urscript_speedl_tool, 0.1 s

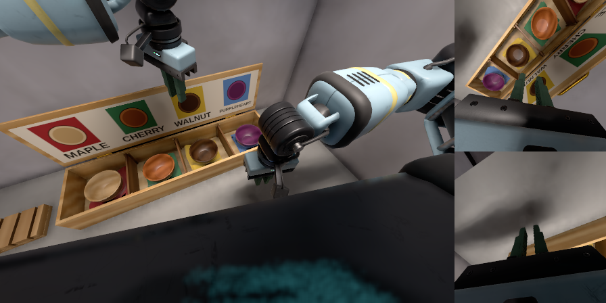R 98 401 178, 0 100 -1, -98 0 -20, 15. L -129 237 344, -9 99 8, -82 -12 56, 21. Base. Head -12 55. Camera 551, 0 82 57, 100 0 0

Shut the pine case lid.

speedl(in_tool([0.000, 0.000, 0.000, 0.00, 0.00, 0.00]), a=5) # right
rq_move(221) # right
speedl(in_tool([0.018, 0.084, -0.024, -0.10, -0.05, 0.63]), a=5) # left
rq_move(206) # left
set_base([0.000, 0.000, 0.00])
set_head([0.00, 0.00])
